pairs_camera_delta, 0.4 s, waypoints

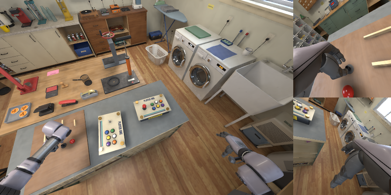R 459 290 600, 0 54 84, 20 -82 53, 96, tips 15 -12 123, 26 105 124, 5 106 125, -16 106 122, -40 102 103. L -646 345 718, 0 54 84, 67 -63 40, 23, tips 15 -28 124, 22 -66 125, 5 -66 125, -11 -40 66, -27 -38 60. Base. Head 11 57. Camera 855, 0 -54 -84

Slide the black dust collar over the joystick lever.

R: position x=+0 y=+0 z=+0 | L: position x=+1 y=+20 z=+28 rotation rx=+0.0 ry=+0.0 rz=-0.1 thumb thumb_x=+0 thumb_y=+0 thumb_z=+0 index index_x=+0 index_y=+0 index_z=+0 middle middle_x=+0 middle_y=+0 middle_z=+0 ring ring_x=+0 ring_y=+0 ring_z=-1 little little_x=+0 little_y=+0 little_z=+0 | base forward=+0 left=+0 turn_left=+0.0 | head pan=-0.1 tilt=+0.0
